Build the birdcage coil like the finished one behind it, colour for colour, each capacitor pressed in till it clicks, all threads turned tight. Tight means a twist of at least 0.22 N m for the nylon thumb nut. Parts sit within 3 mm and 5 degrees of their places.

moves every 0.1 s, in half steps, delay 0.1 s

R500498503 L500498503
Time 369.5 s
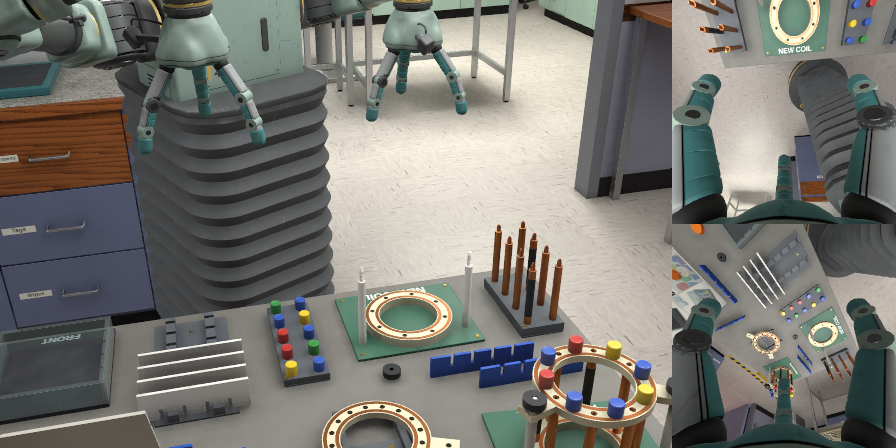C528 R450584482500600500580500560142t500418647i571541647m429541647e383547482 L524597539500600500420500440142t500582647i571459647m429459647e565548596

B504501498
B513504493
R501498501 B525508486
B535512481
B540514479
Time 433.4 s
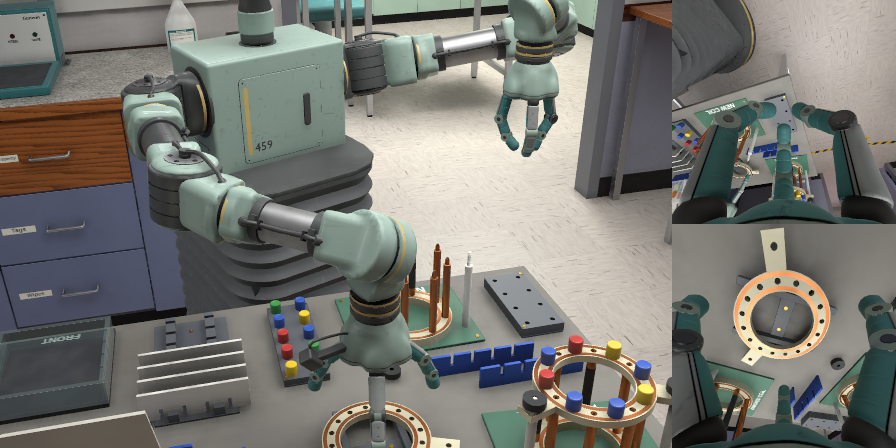C528 R504664434499600501500499600142t500409641i578545642m421546641e444601471 L579621558499600499591501541022t500519647i516491646m484491647e596588621

R496498502499500499500 L566462593501502499500
L556468578
L541476558
L523486533
hold
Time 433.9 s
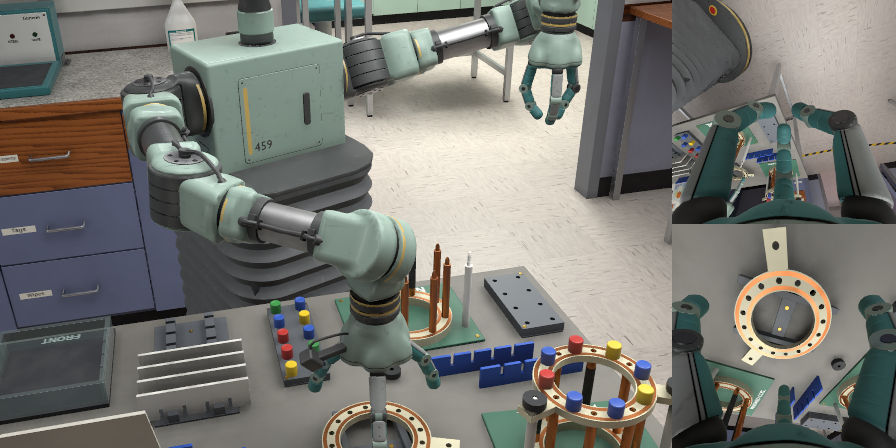C528 R504664434500600500500500600142t500409641i578545642m421546641e443601471 L591615573500600499591501541022t500519647i516491646m484491647e594587637

hold
hold
hold
hold
R496496502 L496494502
L494494500
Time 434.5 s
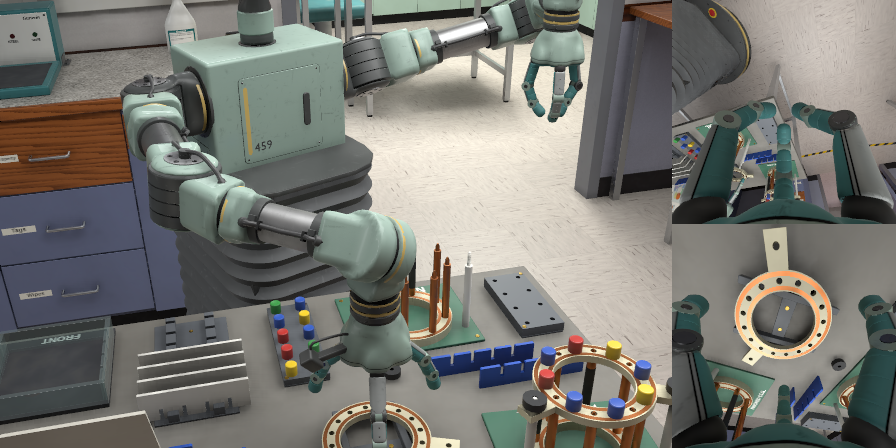C528 R504664434500600500500500600142t500409641i578545642m421546641e443601471 L591615574500600500591500541022t500519647i516490646m484491647e593586637

hold
L496496499
R496498502
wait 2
R496514502500498500500
R496530502500496500500
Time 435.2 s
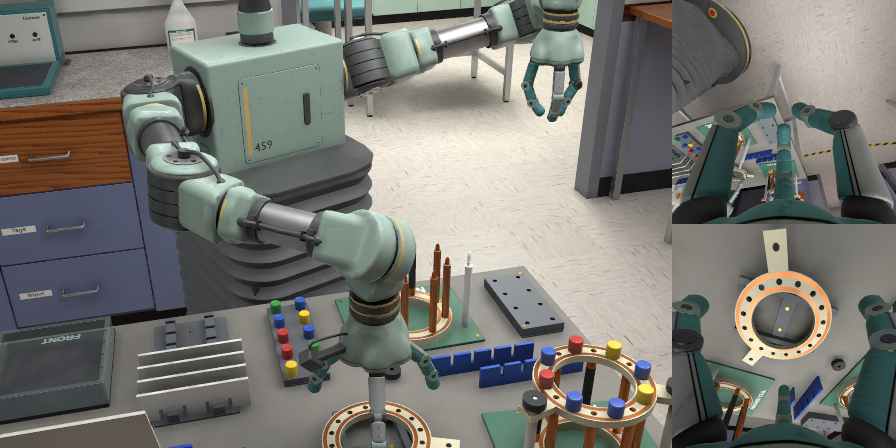C528 R504664434500600500500500600142t500409641i578545642m421546641e443601471 L591615573500600500591500541022t500519647i516490646m484491647e594586637

R496548502500494500500
R499552501500494500500
R499546501
R497534503
R496518502
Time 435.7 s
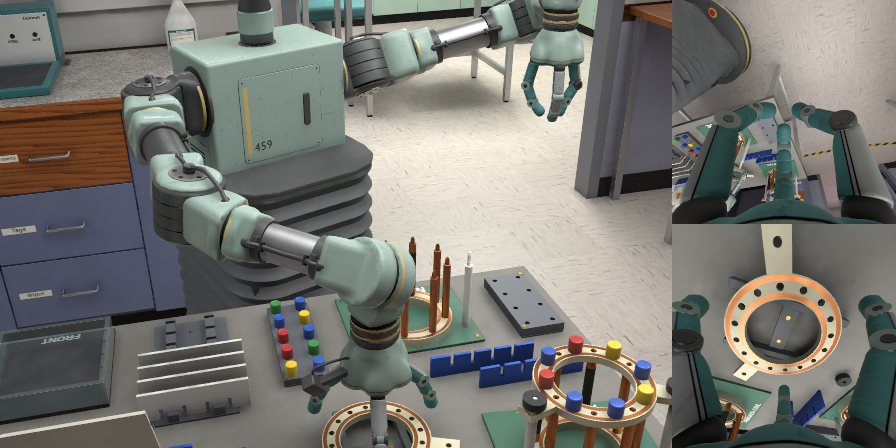C528 R504674434499600500497500600142t500409641i578545642m421546641e444607472 L591615573500600500591500541022t500519647i516490646m484491647e594586637

hold
hold
hold
R496498502t500509505i493496505m508495505
R497500500t500513505i490494505m511494505
Ri489494504m510494504
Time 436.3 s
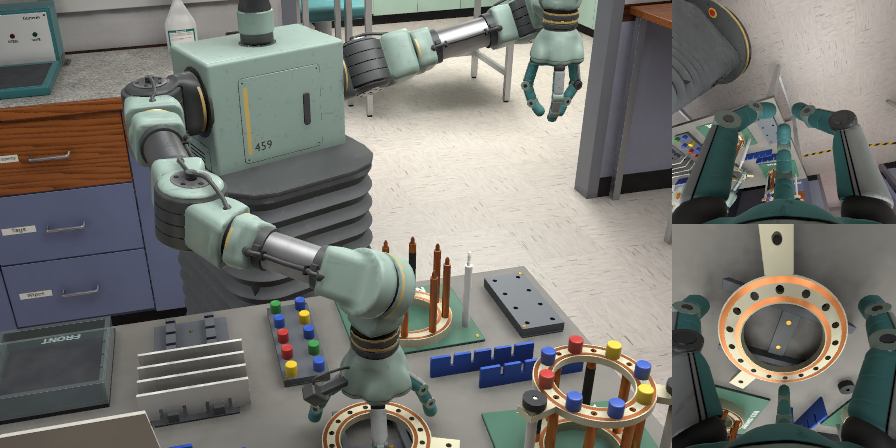C528 R504676434500600500497500600142t500414644i576544644m425543644e444608472 L591615573500600500591500541022t500519647i516490646m484491647e594586637

Rt500506502i492495502m508495502
R496500502m501499501
Rt500496499i492495503m509495503
Rt500504501i483490505m519489505
R497498503t500512503i476486505m527485505
R497486503i477489505m524487505
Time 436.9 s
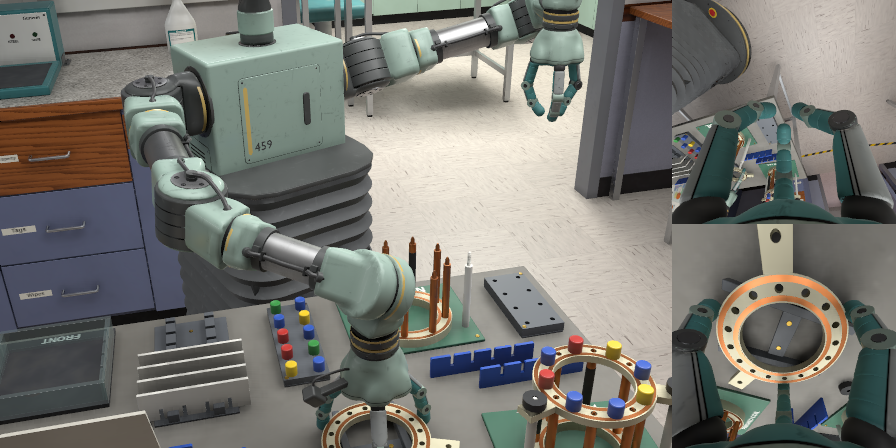C528 R504676434500600500497500600140t500419646i566536647m433537647e444608472 L591615574500600500591500541022t500519647i516490646m484491647e594586637

R499468507i477490504
R502444521
R507426542
R510416565
R513412582
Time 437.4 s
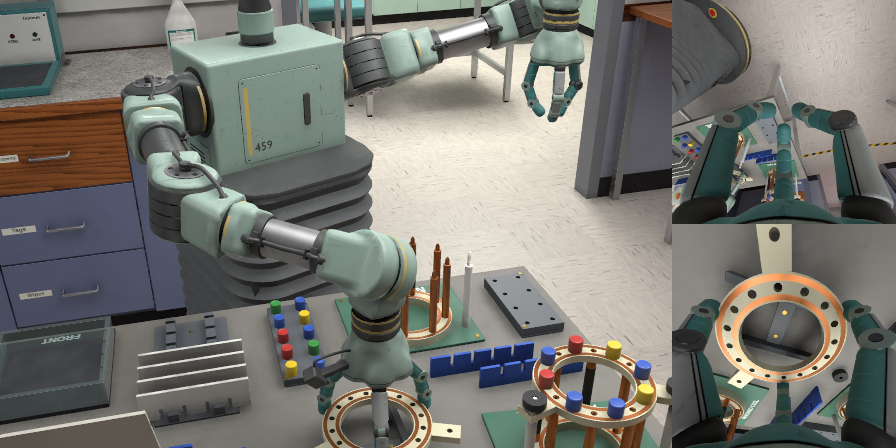C528 R505667438500600500497500600139t500420646i566536648m433537647e441601471 L591615573500600500591500541022t500519647i516490646m484491647e594586637

R515412589
R516414590
R516416590t500513504i478489504m523487504
R516418593
R516430596
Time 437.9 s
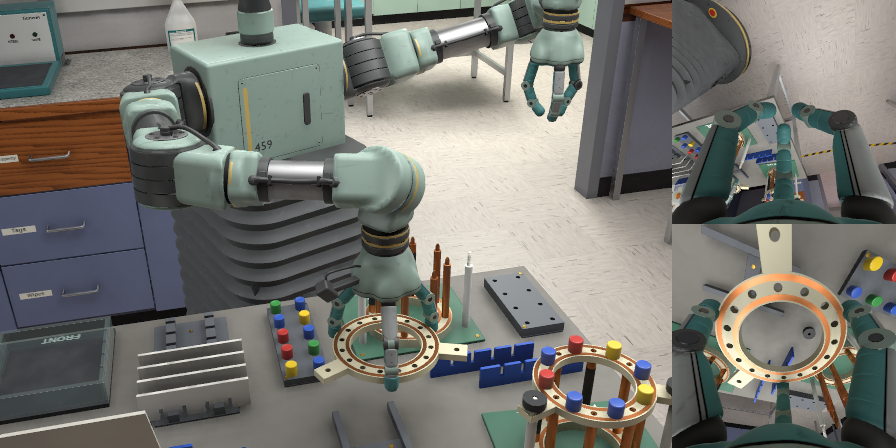C528 R509648458500600500497500600139t500419646i566536648m433537647e440589471 L591615573500600500591500541022t500519647i516490646m484491647e594586637

R518446600
R519468607
R521482614
R523492618t500514503i479488504m522487504
R524494620
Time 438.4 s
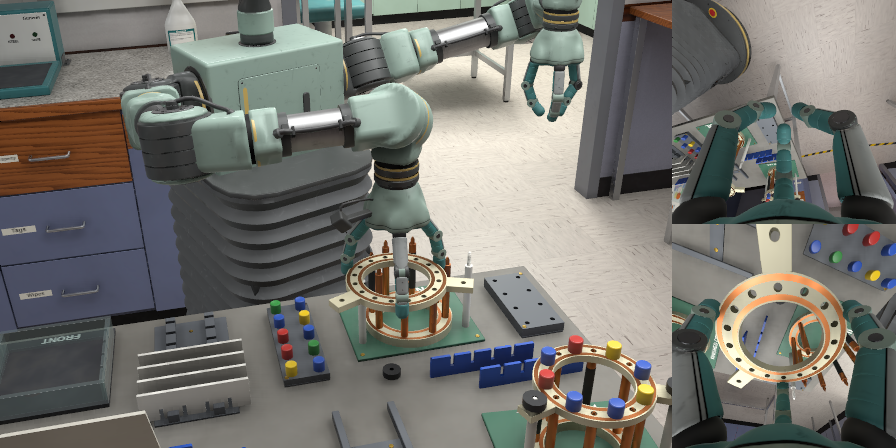C528 R515640481500600500497500600139t500419646i566536648m433536647e445585474 L591615573500600500591500541022t500519647i516490646m484491647e594586637

R523496618
R520498610
R513506585
R508514555e531524511
R502512527
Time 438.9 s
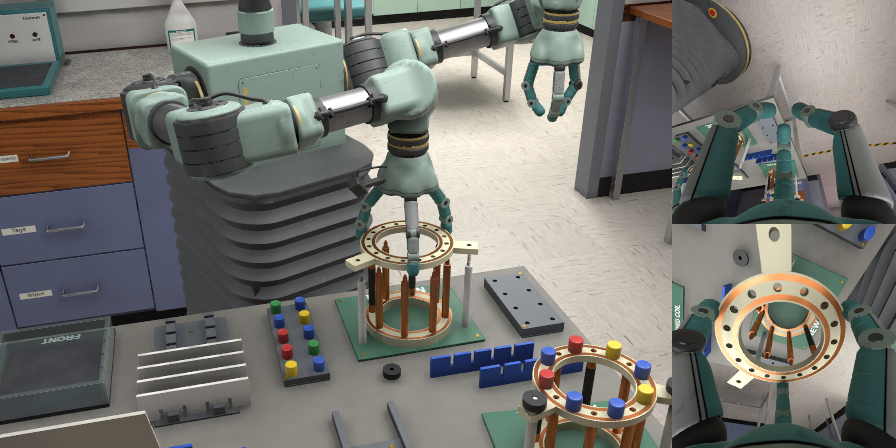C528 R520640504499600500497500600139t500419646i566536648m433536647e456587478 L591615574500600500591500541022t500519647i516490646m484491647e594586637

hold
hold
Rt500515504i480488504
hold
hold
R499498499
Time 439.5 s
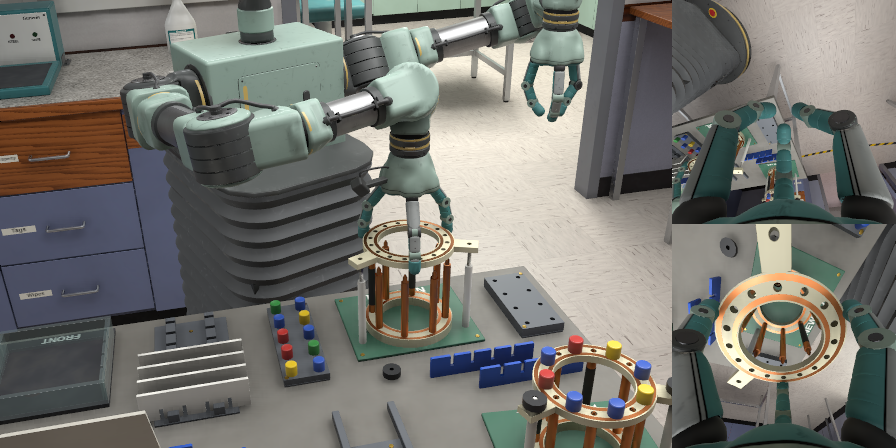C528 R520642506500600500497500600139t500419646i566536648m433536647e456589478 L591615574500600500591500541022t500519647i516490646m484491647e594586637

R500502500
R500506500501498499500m521486504
R499508501
R497510500
R496514502500500500500
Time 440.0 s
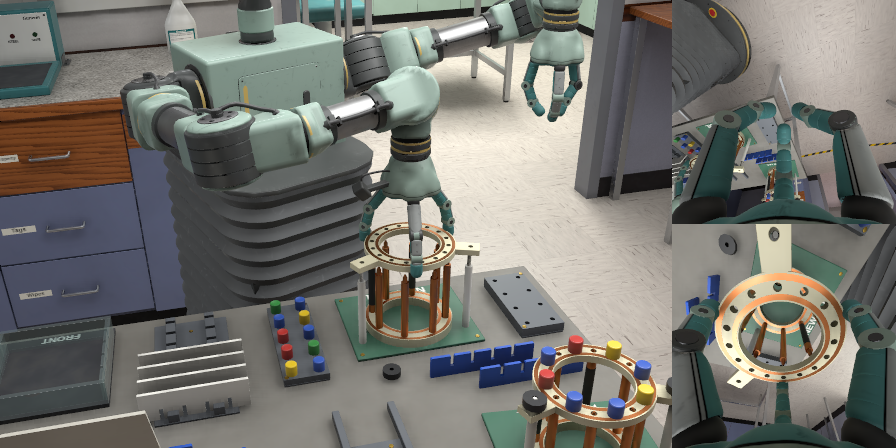C528 R521644506500600501496499600139t500419646i566536648m433536647e456590478 L591615573500600500591500541022t500519647i516490646m484491647e594586637

R496518502
R496518502
R497520500t500516504i481488504m521487504
R497520500
hold
